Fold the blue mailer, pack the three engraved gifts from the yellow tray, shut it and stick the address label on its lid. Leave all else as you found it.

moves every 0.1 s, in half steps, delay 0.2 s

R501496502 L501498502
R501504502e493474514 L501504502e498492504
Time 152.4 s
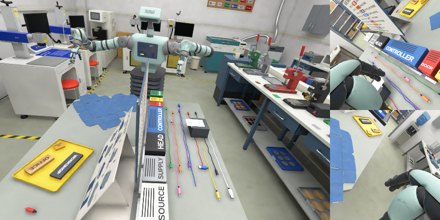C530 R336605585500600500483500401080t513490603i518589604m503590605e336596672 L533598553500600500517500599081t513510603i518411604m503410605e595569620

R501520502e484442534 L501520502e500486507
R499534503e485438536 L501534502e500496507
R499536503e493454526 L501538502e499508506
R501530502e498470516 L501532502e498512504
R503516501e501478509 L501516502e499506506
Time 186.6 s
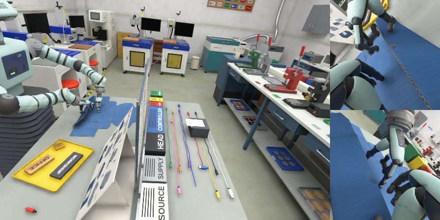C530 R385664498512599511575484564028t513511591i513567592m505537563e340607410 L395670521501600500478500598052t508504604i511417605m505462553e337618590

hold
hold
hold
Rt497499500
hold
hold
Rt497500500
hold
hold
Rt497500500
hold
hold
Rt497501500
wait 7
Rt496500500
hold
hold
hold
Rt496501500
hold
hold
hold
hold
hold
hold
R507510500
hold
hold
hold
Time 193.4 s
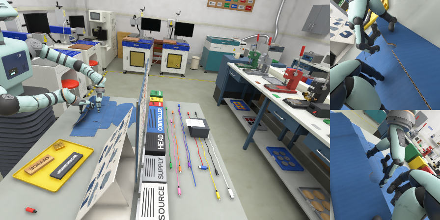C530 R384664498512599511575484564028t513511591i513567592m505537563e340607410 L395670521501600500478500598052t509504604i511417605m505462553e337618590

R444472491522498476500
R446476480517492482500
R455480468509482489500t502500500
R465480454503474498500t503500500e472440442
R471480449498470504500
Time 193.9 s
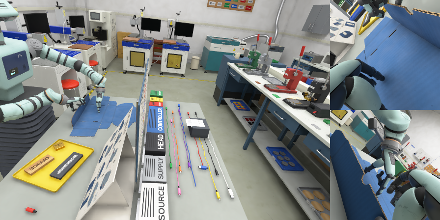C530 R371655494528592527565461565028t510512590i513567592m505537563e326613396 L395670521501600500478500598052t509505604i512417606m505462553e337618590

R484486468498480504500
R495494489
hold
hold
hold
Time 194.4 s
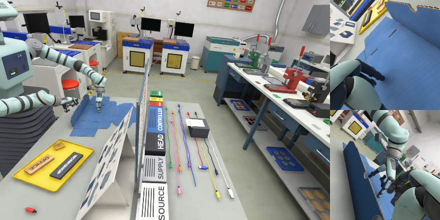C530 R367653487523593530556462574028t513511591i513567592m505537563e323601389 L395670521501600500478501598052t509505604i512418606m505462553e337618590

hold
hold
R503500501
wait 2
R501498502
hold
R503504512502504499500
R510514529507514493500
R516518539511520491500
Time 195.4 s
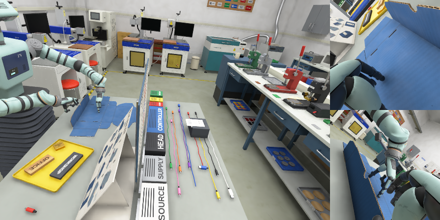C530 R367653487522593530556463574028t513511591i513567592m505537563e324601389 L395670521501600500478501598052t509505604i512418606m505462553e337618590

R519516540509520492500
R529512533501516497500
R543504522491508508500
R551502512484502515500
R553508508482500519500
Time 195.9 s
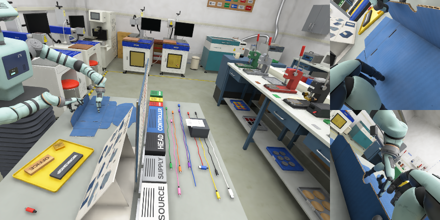C530 R372657496531590531564456563028t513511591i513567592m505537563e324618397 L395670521501600500478501598052t509505604i512418606m505462553e337618590

R553516508480500520500
R548520507480500518500t499500500e551448545
R537524505485500514500
R520524501491500508500
R508522502t497501500
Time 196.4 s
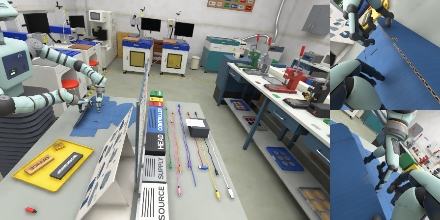C530 R385661497515598515570479568028t514511591i513567592m505537563e339605408 L395670521501600500478501598052t509505604i512418606m505462553e337618590

R506520501
Rt496501500
hold
hold
hold
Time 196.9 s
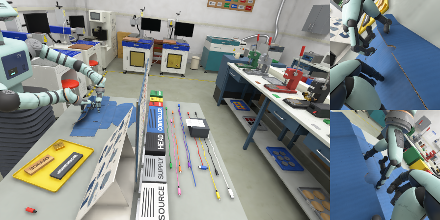C530 R387663498511599511571485568028t514511590i513567592m505537563e342602411 L395670521501600500478500598052t508505604i511417605m505462553e337618590

Rt496500500
hold
hold
Rt496501500
Rt496501500
Rt495501500
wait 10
Rt495500500
hold
hold
hold
hold
hold
hold
hold
Rt495501500
hold
hold
hold
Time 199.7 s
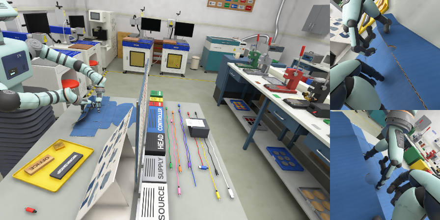C530 R387663498511599510571485568028t513511591i513567592m505537563e342602411 L395670521501600500478500598052t508504604i511417605m505462553e338618590

hold
hold
hold
hold
hold
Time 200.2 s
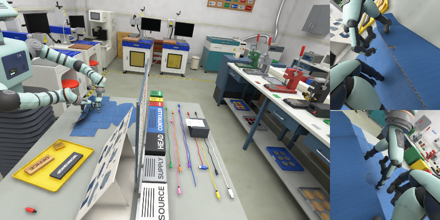C530 R387663498511599510571485568028t513511591i513567592m505537563e342603411 L395670521501600500478500598052t508504604i511417605m505462553e338618590

hold
Rt496501499
hold
hold
hold
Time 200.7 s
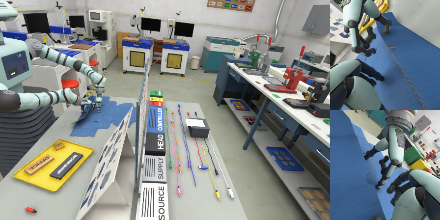C530 R387664498511599510571485568028t513511590i513567592m505537563e342603411 L395670521501600500478500598052t508504604i511417605m505462553e338618590

hold
Rt496500500
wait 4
R501502497505500497500
R485480495511500491500
R466468491517498482500t497500500
R448470491523498477500
R443476482522494479500
